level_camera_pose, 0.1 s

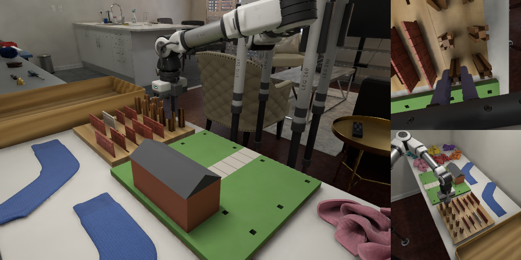R -83 323 794, -1 100 0, 73 0 68, 17. Base. Camera 406, 0 43 90, 100 0 0
R479581449499600500573500568017 B500500500

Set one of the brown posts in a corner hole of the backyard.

R479579449499600500573500568000
